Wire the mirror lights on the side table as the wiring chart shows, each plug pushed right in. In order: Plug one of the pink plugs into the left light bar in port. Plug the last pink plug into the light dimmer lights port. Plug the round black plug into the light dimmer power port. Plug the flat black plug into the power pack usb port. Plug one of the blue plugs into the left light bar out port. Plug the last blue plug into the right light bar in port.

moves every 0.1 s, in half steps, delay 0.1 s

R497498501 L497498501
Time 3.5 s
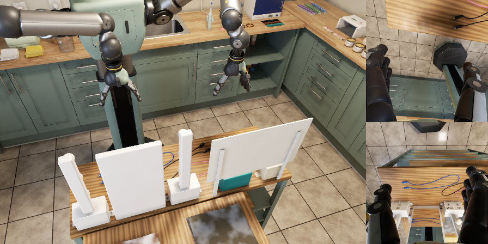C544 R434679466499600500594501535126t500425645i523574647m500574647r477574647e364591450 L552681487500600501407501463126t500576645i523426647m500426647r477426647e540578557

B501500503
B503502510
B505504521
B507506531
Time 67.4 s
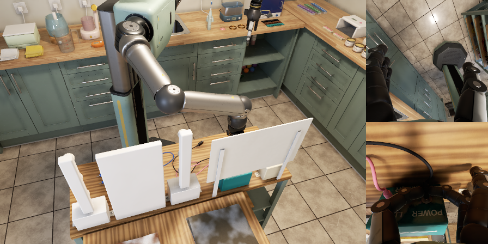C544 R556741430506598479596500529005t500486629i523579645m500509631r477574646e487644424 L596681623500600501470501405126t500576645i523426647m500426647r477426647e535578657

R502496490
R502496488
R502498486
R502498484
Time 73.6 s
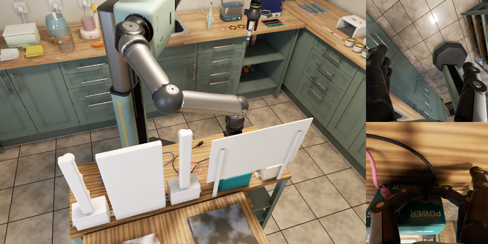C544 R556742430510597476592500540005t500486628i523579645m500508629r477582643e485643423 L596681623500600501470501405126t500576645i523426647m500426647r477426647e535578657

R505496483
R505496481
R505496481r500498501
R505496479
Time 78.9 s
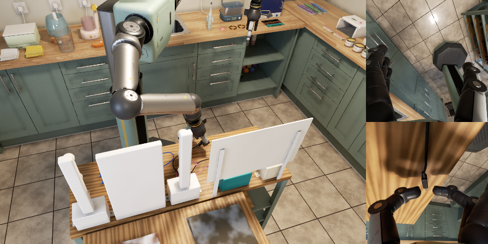C544 R519743466519597516436500577018t500481629i523602630m500517630r477602630e452640413 L596681623500600501470501405126t500576645i523426647m500426647r477426647e535578657

R501518496t500506497i500498502m500491496r500498502
R505510493t500500501i500500499m500500501r500500499
R507502491t500502499i500499501m500497499r500500499
R507496491t500498502i500501499m500505503r500502498
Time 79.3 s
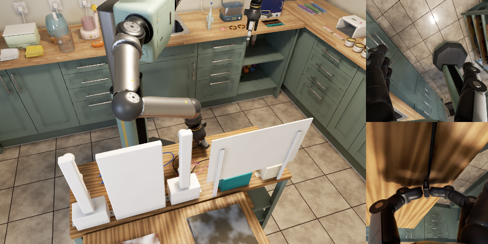C544 R519748465519597516435500576011t500484628i523601630m500512629r477601631e453642413 L596680623500600501470501405126t500576645i523426647m500426647r477426647e535578657

R508492489t500499501i500503497m500503501r500504496
R508490489i500503497r500504496
R506494491r500504496
R505500493i500503497
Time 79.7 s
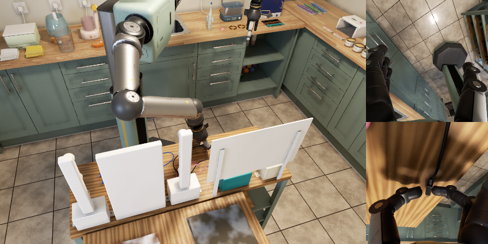C544 R521746462519597516435500576015t500483629i523601631m500515630r477600632e453641413 L596680623500600501470501405126t500576645i523426647m500426647r477426647e535578657

R505504493
R505506495
R500508498
R496508501
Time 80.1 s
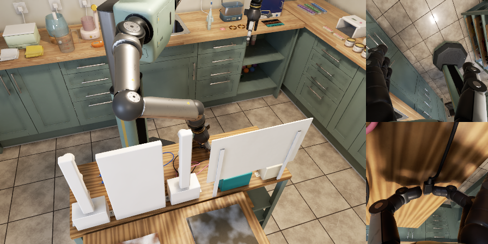C544 R523748461519597517435500576015t500483629i523600631m500515629r477600632e454642413 L596680623500600501470501405126t500576645i523426647m500426647r477426647e535578657

R493506507
R488506510m500503503
R486506512m500504504
R484508514m500505505
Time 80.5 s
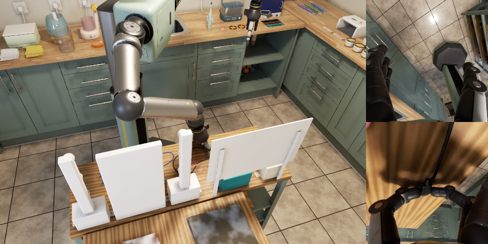C544 R522748462520597516435500576014t500482629i523600631m500513628r477600632e454642413 L596681623500600501470501405126t500576645i523426647m500426647r477426647e535578657

R484508514500498500500m500505505
R490502511m500501501
R495502503m500499499
R500504498
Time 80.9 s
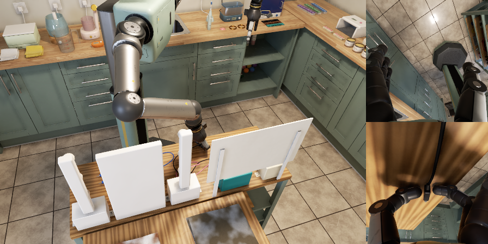C544 R520750465519597516435500576017t500482629i523600631m500517632r477600632e453643413 L596680623500600501470501405126t500576645i523426647m500426647r477426647e535578657

hold
hold
hold
R500498500500510500500
R502494502500518500500
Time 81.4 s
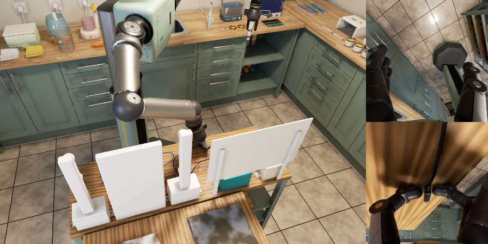C544 R520750464519597517435500576015t500483629i523600631m500516630r477600632e454643413 L596681623500600501470501405126t500576645i523426647m500426647r477426647e535578657

R503492505500520498500
R502492502500520498500
R500494500500512500500
R503494496
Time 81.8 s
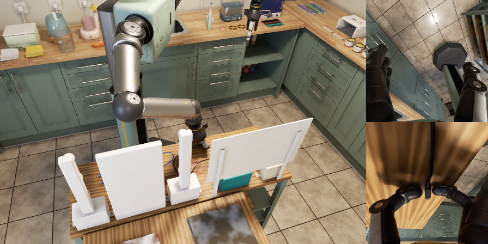C544 R521749465522597514446500584015t500483629i523600631m500516631r477600632e453643413 L597681623500600501470501405126t500576645i523426647m500426647r477426647e535578657

R505494493
R506494491
R504494490
R504492490
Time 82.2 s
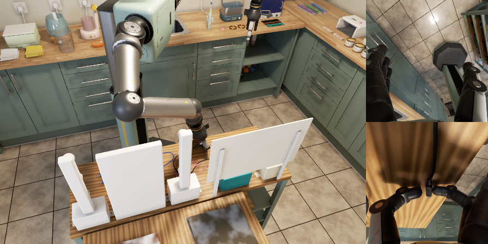C544 R522748463522597513448500585015t500483629i523600631m500516631r477600632e453643413 L597681623500600501470501405126t500576645i523426647m500426647r477426647e535578657

R506494491
R506500491
R505504493
R503506492
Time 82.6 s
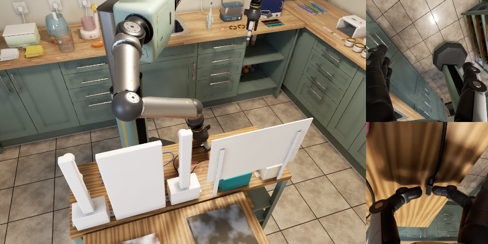C544 R523747461522597513448500585015t500483629i523600631m500516631r477600632e453642413 L596680623500600501470501405126t500576645i523426647m500426647r477426647e535578657

R501506496
R498506502
hold
hold
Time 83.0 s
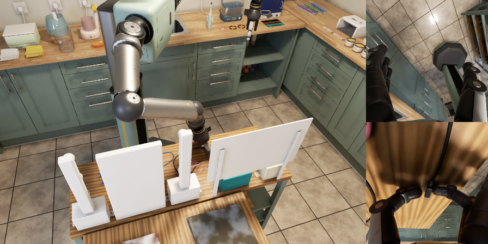C544 R524749460522597513448500585015t500483629i523600631m500516631r477600632e454643413 L596680623500600501470501405126t500576645i523426647m500426647r477426647e535578657

hold
R496496501500514500500
R493496503500528500500
R493496503500532500500e500498498
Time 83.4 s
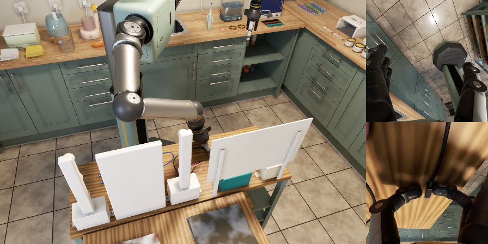C544 R524749460522597512451500587015t500483629i523600631m500516631r477600632e453643413 L596681623500600501470501405126t500576645i523426647m500426647r477426647e535578657

R493496503500530500500
R498496498500518500500
R501496494
R501492492
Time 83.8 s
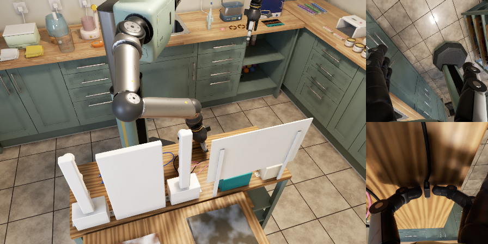C544 R523748460524597508470500595015t500483629i523601631m500516631r477600632e453643413 L596680623500600501470501405126t500576645i523426647m500426647r477426647e535578657

R501490492
R501492492
R502494490
R501494492
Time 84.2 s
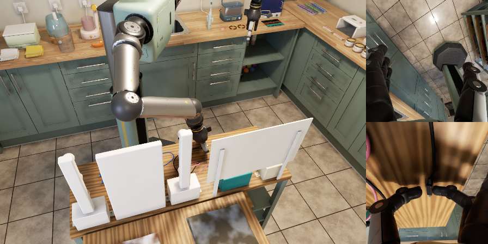C544 R523747458524597508470500595015t500483629i523601631m500516631r477600632e452642413 L596680623500600501470501405126t500576645i523426647m500426647r477426647e535578657

R501496492
hold
hold
hold
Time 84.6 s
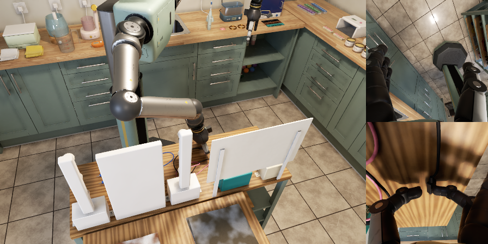C544 R524746457524597508470500595015t500483629i523601631m500516631r477600632e452642413 L596680623500600501470501405126t500576645i523426647m500426647r477426647e535578657

R498500498
R501502492
R502506490
R501508492
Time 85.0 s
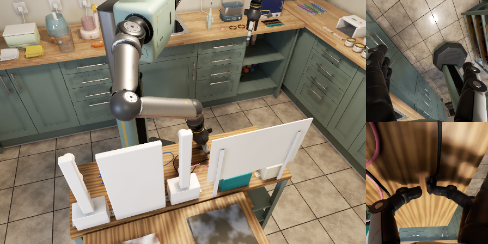C544 R524747456524597508470500595015t500483629i523601631m500516631r477600632e452642413 L596680623500600501470501405126t500576645i523426647m500426647r477426647e535578657

R501508496
R498508502
R495508507
R494508511
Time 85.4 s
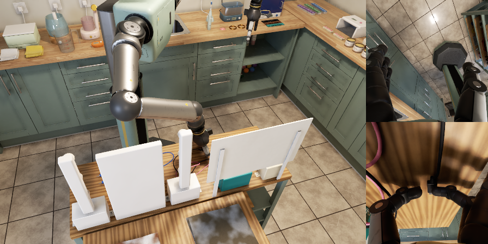C544 R525748455525597508470500595014t500483629i523601631m500514629r477600632e452642413 L596680623500600501470501405126t500576645i523426647m500426647r477426647e535578657

R492508515500500500500m500503503
R491508517m500505505
R491508517m500507506
R492508515m500509507
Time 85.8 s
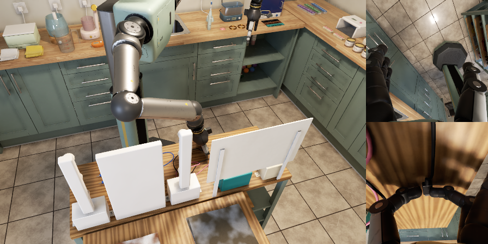C544 R524749458525597508470500595010t500483629i523601631m500510626r477600632e453643413 L596681623500600501470501405126t500576645i523426647m500426647r477426647e535578656

R493510509m500510508
R493512503m500511508
Rt500502499m500511508
Rm500504502
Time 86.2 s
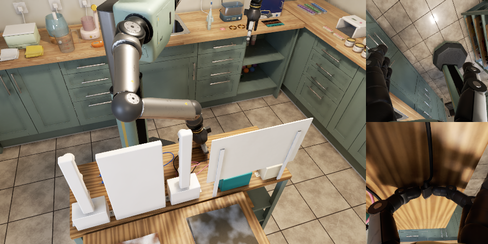C544 R523750459524597508470500595018t500482629i523601631m500517632r477600632e453644413 L596681623500600501470501405126t500576645i523426647m500426647r477426647e535578656

R498504500m500503503
Rm500503502
Rt500502500i500502498m500499501r500503497
Rt500504500m500495500
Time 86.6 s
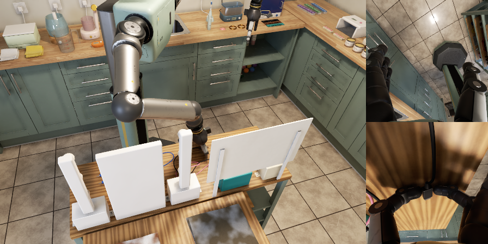C544 R523750459525597508470500595018t500483629i523601631m500518631r477600632e453644413 L596681623500600501470501405126t500576645i523426647m500426647r477426647e535578657

Rt500502500m500499500
Rt500504497i500501499m500490495r500502498
Rt500510493i500498501m500482489r500499501
Rt500514491i500495504m500476484r500496503
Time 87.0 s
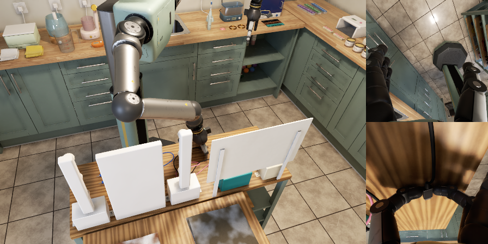C544 R523750459525597508470500595015t500484629i523600632m500516630r477599632e453644413 L596681623500600501470501405126t500576645i523426647m500426647r477426647e535578657

Ri500494505m500478486r500494504
R498498502t500514492i500495503m500479488r500494505
Ri500497502r500493504
Rt500513493i500497502m500481490r500493504
